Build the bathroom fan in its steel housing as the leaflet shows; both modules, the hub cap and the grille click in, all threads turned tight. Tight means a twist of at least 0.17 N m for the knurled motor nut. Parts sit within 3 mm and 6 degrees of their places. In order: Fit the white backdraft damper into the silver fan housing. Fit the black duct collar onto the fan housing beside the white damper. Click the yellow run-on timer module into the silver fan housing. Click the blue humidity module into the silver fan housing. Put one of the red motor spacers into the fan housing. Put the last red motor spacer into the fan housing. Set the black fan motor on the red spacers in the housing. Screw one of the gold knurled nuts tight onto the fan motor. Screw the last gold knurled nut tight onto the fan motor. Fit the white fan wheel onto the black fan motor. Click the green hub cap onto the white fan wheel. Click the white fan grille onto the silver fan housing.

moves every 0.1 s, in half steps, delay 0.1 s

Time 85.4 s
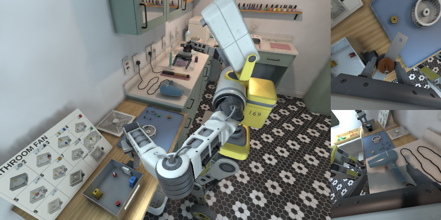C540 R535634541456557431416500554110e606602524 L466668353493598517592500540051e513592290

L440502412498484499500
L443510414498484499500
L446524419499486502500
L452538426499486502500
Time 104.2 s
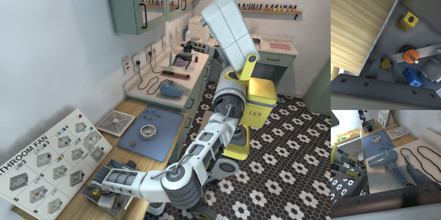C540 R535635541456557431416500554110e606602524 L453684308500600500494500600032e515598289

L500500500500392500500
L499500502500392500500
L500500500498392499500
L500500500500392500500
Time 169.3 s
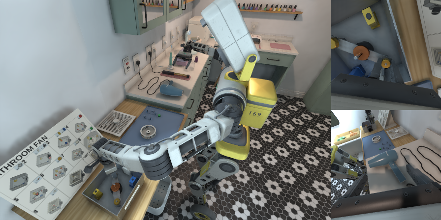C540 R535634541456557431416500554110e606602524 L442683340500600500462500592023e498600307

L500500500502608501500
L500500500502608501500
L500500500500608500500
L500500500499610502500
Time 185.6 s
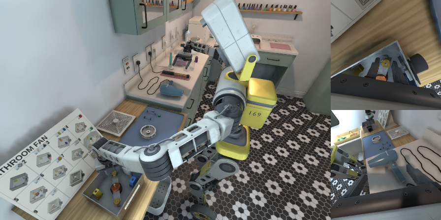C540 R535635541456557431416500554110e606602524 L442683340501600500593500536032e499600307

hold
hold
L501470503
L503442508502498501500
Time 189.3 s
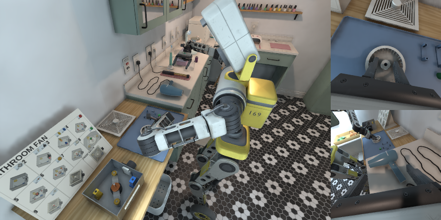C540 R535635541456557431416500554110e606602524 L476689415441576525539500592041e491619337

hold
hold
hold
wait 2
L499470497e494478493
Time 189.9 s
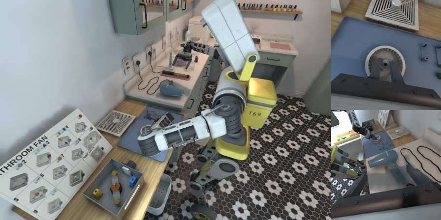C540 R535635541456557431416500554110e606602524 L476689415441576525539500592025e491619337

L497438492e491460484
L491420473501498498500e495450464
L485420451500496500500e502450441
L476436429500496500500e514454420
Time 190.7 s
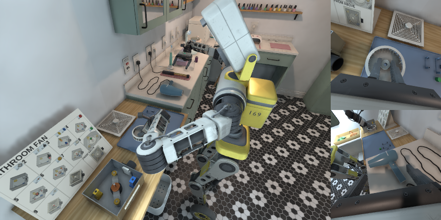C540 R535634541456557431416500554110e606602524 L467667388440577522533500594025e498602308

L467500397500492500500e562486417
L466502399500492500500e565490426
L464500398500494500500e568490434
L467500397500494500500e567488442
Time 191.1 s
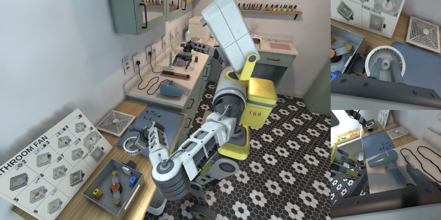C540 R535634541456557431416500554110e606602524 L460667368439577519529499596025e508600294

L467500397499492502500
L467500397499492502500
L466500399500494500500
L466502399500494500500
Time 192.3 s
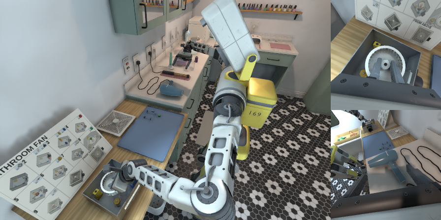C540 R535635541456557431416500554110e606602524 L445671324437577513520500598025e532597278

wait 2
L499508502
L501514503
L501516503
L500514500
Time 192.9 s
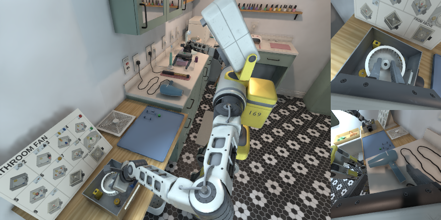C540 R535635541456557431416500554110e606602524 L446673325437577513520500598025e531597279

L500510500
hold
hold
hold
L500512500
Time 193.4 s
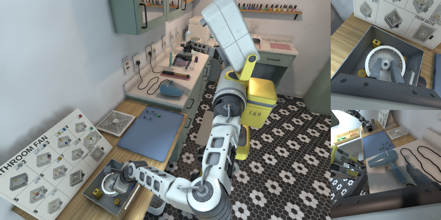C540 R535635541456557431416500554110e606602524 L445675325437577513520500598025e530598279

L500524500
L500526500
L500518500500500500510
L500508500500500500508
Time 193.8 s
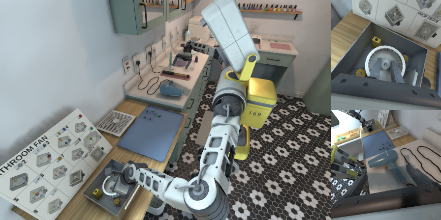C540 R535635541456557431416500554110e606602524 L445679325437577513520500598025e528598280

hold
hold
hold
hold
L502472501
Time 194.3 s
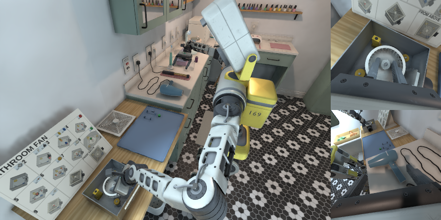C540 R535635541456557431416500554110e606602524 L445680325437577513520500598033e528598280

L503448508
L515450540500504496500
L526464572497508490500
L533480592497510490500
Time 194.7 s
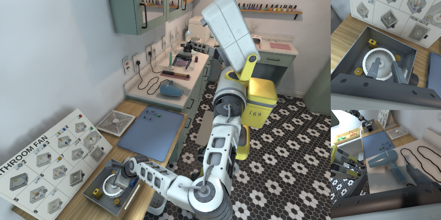C540 R535634541456557431416500554110e606602524 L449670333440579514522500597033e529597280

L537492598497510490500
L536498600497510490500e444502530
L536502600498510493500e439498536
L535500599498510495500
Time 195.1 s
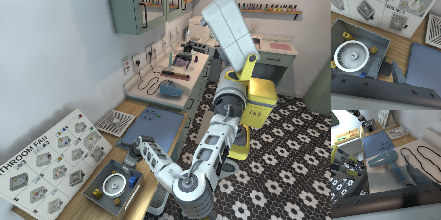C540 R535635541456557431416500554110e606602524 L457669355446583517530500595033e518598286

L536500600500510496504
L536502600500510496500
L535502599499510497504
L535500599500510500500
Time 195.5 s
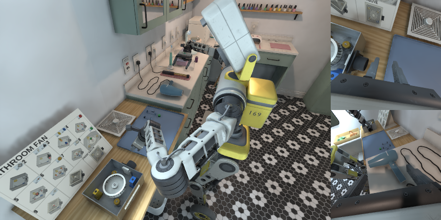C540 R535635541456557431416500554110e606602524 L465669377450584520537500593039e504599299

L535498599501510503503e445510575
L535498599503510503500e449506583
L535500599503510503500e454508585
L534500601504510506500e461514590
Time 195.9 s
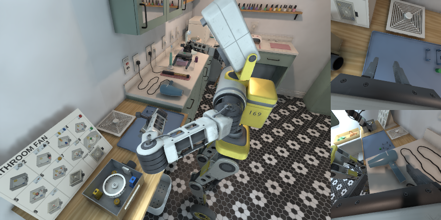C540 R535635541456557431416500554110e606602524 L473669399450583524544500590042e493602317

L534498601503510508505
L534498601505512508500
L534498601507512509500
L535498599506510511500e490518593
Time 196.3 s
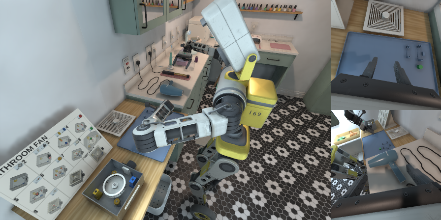C540 R535635541456557431416500554110e606602524 L480669418447579531550500586047e488605333

L535498599506510511500e497518595
L532502600509510514500e505522592
L532510600509510514500e512524590
L530526593509510514500
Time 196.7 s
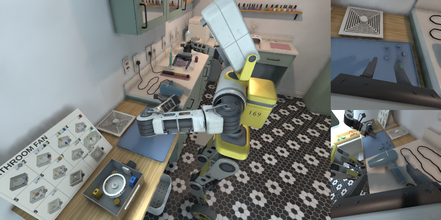C540 R535635541456558431416500554110e606602524 L488669443442571540557500582047e489611359

L527540581510508513500
L518548552507506509500
L509548527505504504500e516516532
L503536510e507498522
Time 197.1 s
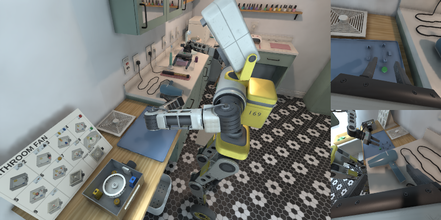C540 R535634541456557431416500554110e606602524 L493679456439565546561500579047e494618371

L499520502e502494511
hold
L501502498
hold
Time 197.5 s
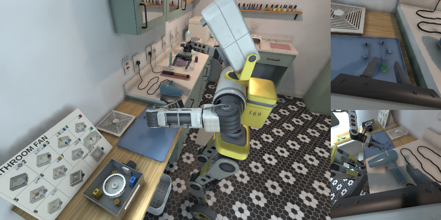C540 R535635541456557431416500554110e606602524 L493682456440564547561499579047e494618372

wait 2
L503520499499500502489e503494514
L503540499e507490526
L502538501e507488526
L500524500e504490517
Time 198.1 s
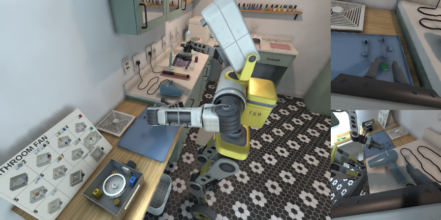C540 R535635541456557431416500554110e606602524 L493686456439564547561500579036e495617375

L501512498
hold
L500502500
L500500500500500500464
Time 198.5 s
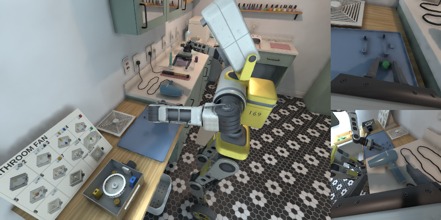C540 R535634541456557431416500554110e606602524 L493689456439564547561500579036e496616377

L500500500
hold
hold
hold
hold
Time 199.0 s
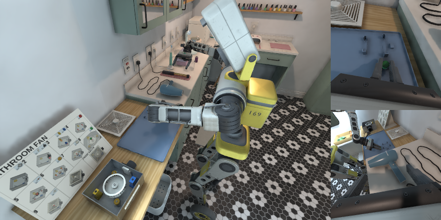C540 R535635541456557431416500554110e606602524 L493689456439564547561500579019e496616377

L499472497
L497442492500498500500
L492424476500494500500e478446479
L484420457500488500500
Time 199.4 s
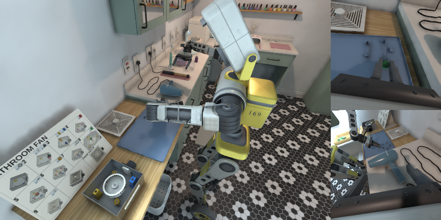C540 R535635541456557431416500554110e606602524 L493681455439564546560500580019e494612376

L474434434500480500500
L467456414500476500500
L462476404500474500500e482478435
L462488399500472500500e487484435
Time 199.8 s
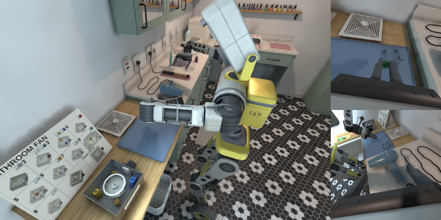C540 R535634541456557431416500554110e606602524 L487668439433564537548499588019e489603365

L462496398497472501500e491494434
L462500398497472501500e493492431
L462500398500472500500e499494431
L462500399500472500500e502494428
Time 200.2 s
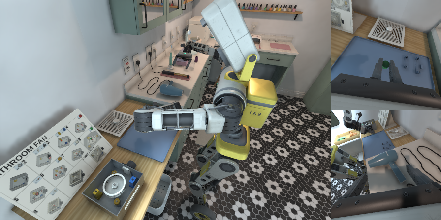C540 R535635541456557431416500554110e606602524 L478667416426564522529500596019e487600350

L462502398500472500500e507494427
L464502398500472500500e510494424
L464500398500472500500e514492424
L464500398500472500500e520494426
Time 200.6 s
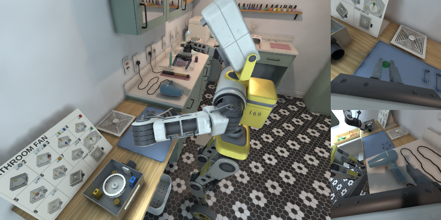C540 R535635541456557431416500554110e606602524 L469668391423564504505500600019e489598329

L466498399500472500500e524494426
L466500399498472499500e527492431
L466500399497472501500e530494434
L464500398499472502500e534494434
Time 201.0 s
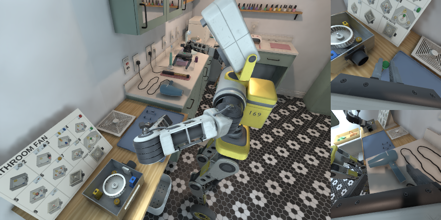C540 R535634541456557431416500554110e606602524 L461667369424564487484500599019e495597313

L466500399500474500500e536492439
L466500399500474500500e536492445
L466500399500472500500
L468500400500472500500
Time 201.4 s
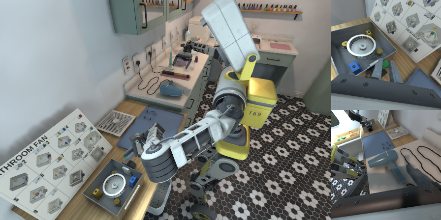C540 R535635541456557431416500554110e606602524 L453668346428564472464500593019e503596300

L469500402500474500500e541510456
Re503496499 L470502407500474500500
L475506426500480500500
L483510449499486502500
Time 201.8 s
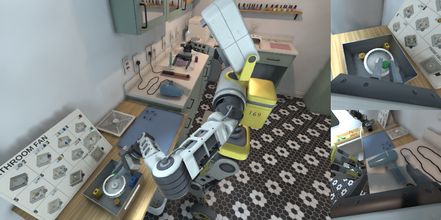C540 R535634541456557431416500554110e606602524 L446668326435564460447500585019e510596293

L493514474
L498512493500498500500
L500508500
hold
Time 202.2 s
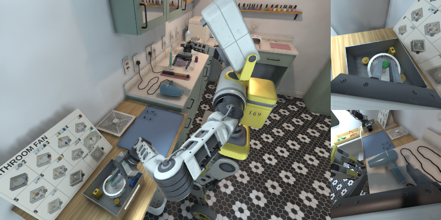C540 R535635541456557431416500554110e606602524 L445671323436564457444500583019e510597293

hold
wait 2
L501510503
L500518504
L501520503
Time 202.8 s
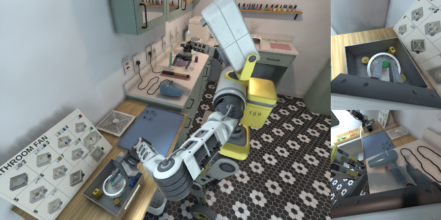C540 R535635541456557431416500554110e606602524 L446672323436564458444500583019e509597293

L502516501501500498500
L500510500
hold
hold
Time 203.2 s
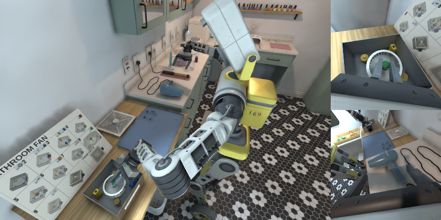C540 R535635541456557431416500554110e606602524 L446675324436565458444500583019e508598295

hold
L502508501
L502518501
L499520502
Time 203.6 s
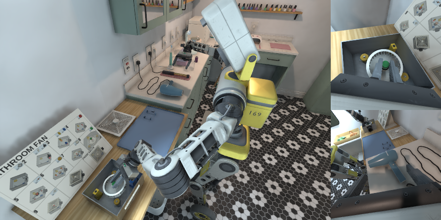C540 R535634541456557431416500554110e606602524 L446676323436564457444500583019e508599295

L501526503
hold
hold
hold
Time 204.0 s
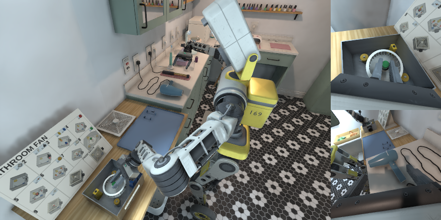C540 R536635541456557431416500554110e606602524 L446676323435562456444500583019e507599296

L501518503
L501510503
L501502503
L501496503
hold
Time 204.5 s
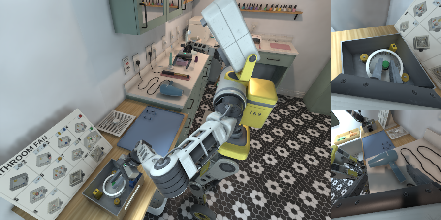C540 R535635541456557431416500554110e606602524 L446676323436564457444500583019e508599295

hold
L501496503500500500510
hold
hold
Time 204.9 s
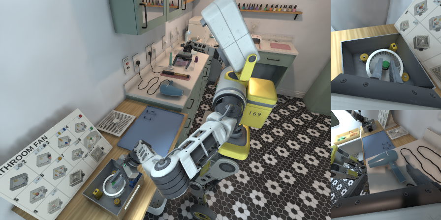C540 R535634541456557431416500554110e606602524 L445676324436564457444500583029e508599295

hold
hold
hold
L497476507500502500500
L495456519499506502500
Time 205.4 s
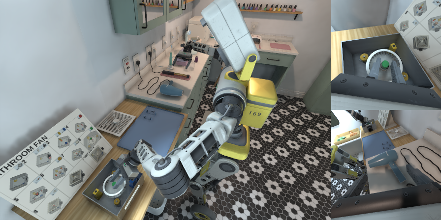C540 R535634541456557431416500554110e606602524 L446675324437565457444500583029e508599295

L486464553499514502500
L476482583499520502500
L470494600499524502500
L471498602499524502500e455498555
